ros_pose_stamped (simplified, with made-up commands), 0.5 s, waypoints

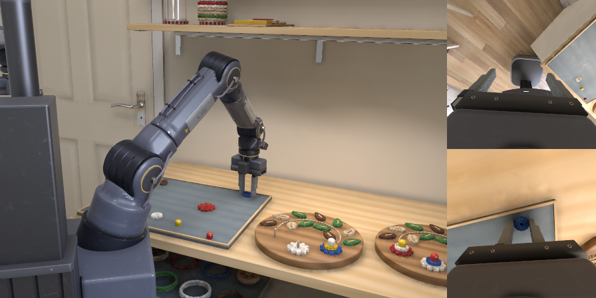R 391 -580 25, 0 0 -100, -71 -70 0, 33. L 431 111 291, 0 0 -100, 0 -100 0, 110. Base. Camera -940 -178 582, 93 -22 -28, -23 -97 2
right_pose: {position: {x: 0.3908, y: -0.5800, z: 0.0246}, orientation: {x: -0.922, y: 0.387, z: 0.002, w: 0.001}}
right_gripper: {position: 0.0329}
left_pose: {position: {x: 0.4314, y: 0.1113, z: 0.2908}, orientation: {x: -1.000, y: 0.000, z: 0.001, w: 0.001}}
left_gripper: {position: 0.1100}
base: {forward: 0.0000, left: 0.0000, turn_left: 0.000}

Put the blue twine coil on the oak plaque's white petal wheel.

right_pose: {position: {x: 0.3170, y: -0.5832, z: 0.0839}, orientation: {x: -0.891, y: 0.454, z: 0.001, w: 0.001}}
right_gripper: {position: 0.0250}
left_pose: {position: {x: 0.4310, y: 0.1116, z: 0.2909}, orientation: {x: -1.000, y: 0.000, z: 0.001, w: 0.001}}
